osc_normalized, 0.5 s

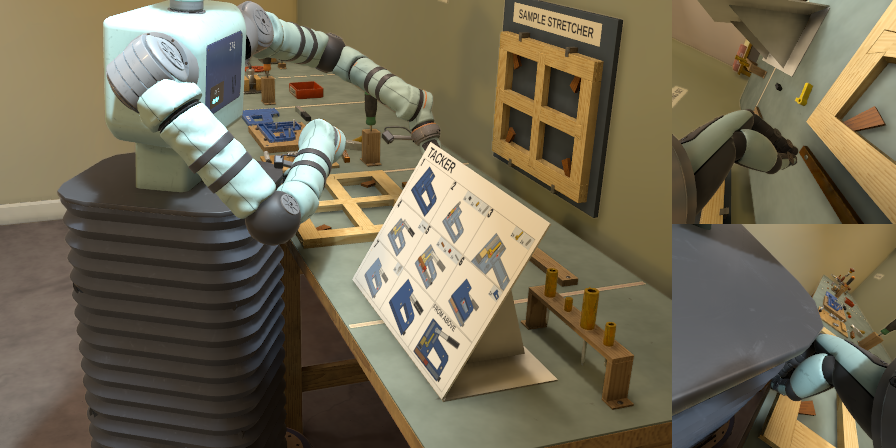R 173 110 78, -21 -11 -97, -47 88 1, 0, tips 11 32 104, 18 40 105, 3 41 105. L 474 290 77, 21 12 -97, -48 88 0, 0, tips 11 -34 104, 19 -41 105, 3 -44 105. Base. Camera 642 -1434 693, -21 90 -37, 97 23 0

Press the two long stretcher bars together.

[0.000, -0.421, 0.387, 0.142, -0.275, 0.005, 0.71, 0.003, -0.045, 0.006, -0.004, 0.062, 0.008, 0.000, 0.051, 0.004, 0.003, 0.420, 0.386, -0.152, 0.276, -0.001, 0.74, 0.001, 0.050, 0.004, -0.006, -0.049, -0.004, 0.000, -0.052, 0.000, 0.000, 0.000, 0.000]
